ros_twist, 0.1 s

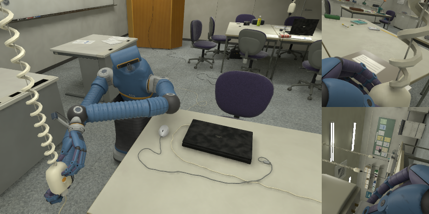R 1145 174 797, 19 79 58, 98 -20 -5, 13, tips 17 22 145, 16 63 143, 7 37 66, -9 36 58. L 1131 179 915, 79 -21 -58, -27 -96 -1, 54, tips 14 -10 146, 23 -79 142, 6 -80 142, -10 -76 138. Camera 1554 717 1525, -82 -27 -51, -32 95 1

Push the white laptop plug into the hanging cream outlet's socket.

right_twist: {linear: {x: -0.001, y: 0.004, z: 0.007}, angular: {x: 0.00, y: 0.00, z: 0.00}}
right_gripper: {position: 0.000}
right_thumb: {thumb_x: 0.000, thumb_y: 0.000, thumb_z: 0.000}
right_index: {index_x: 0.000, index_y: 0.000, index_z: 0.000}
right_middle: {middle_x: 0.000, middle_y: 0.000, middle_z: 0.000}
right_ring: {ring_x: 0.000, ring_y: 0.000, ring_z: 0.000}
left_twist: {linear: {x: 0.000, y: 0.000, z: 0.000}, angular: {x: 0.00, y: 0.00, z: 0.00}}
left_gripper: {position: 0.039}
left_thumb: {thumb_x: 0.000, thumb_y: 0.000, thumb_z: 0.000}
left_index: {index_x: 0.000, index_y: 0.000, index_z: 0.000}
left_middle: {middle_x: 0.000, middle_y: 0.000, middle_z: 0.000}
left_ring: {ring_x: 0.000, ring_y: 0.000, ring_z: 0.000}
